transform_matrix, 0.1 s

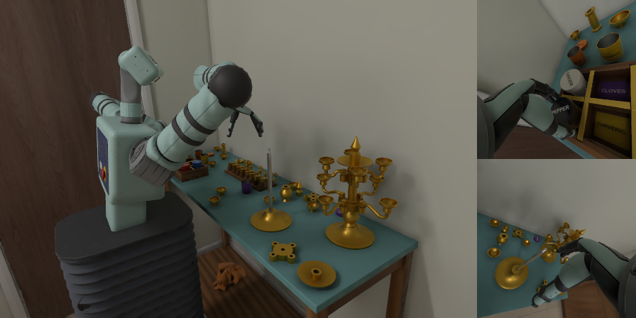R 360 -195 335, 0 -1 -100, 82 -57 1, 81, tips 13 -10 103, 18 89 104, 3 90 105. L 335 547 72, 0 0 -100, -60 -80 0, 60, tips 13 -2 105, 18 -76 106, 3 -75 105. Base. Camera -121 -992 580, 46 82 -33, 86 -51 -6
right matrix: 0.575 0.818 0.003 0.360 0.818 -0.575 -0.006 -0.195 -0.003 0.006 -1.000 0.335; gripper: 0.081; thumb: 0.013 -0.010 0.103; index: 0.018 0.089 0.104; middle: 0.003 0.090 0.105
left matrix: 0.797 -0.603 0.000 0.335 -0.603 -0.797 0.004 0.547 -0.002 -0.003 -1.000 0.072; gripper: 0.060; thumb: 0.013 -0.002 0.105; index: 0.018 -0.076 0.106; middle: 0.003 -0.075 0.105
base: 0.000 0.000 0.000

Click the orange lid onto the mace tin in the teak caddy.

left matrix: 0.798 -0.603 0.001 0.339 -0.603 -0.798 0.004 0.548 -0.002 -0.003 -1.000 0.093; gripper: 0.059; thumb: 0.013 -0.003 0.105
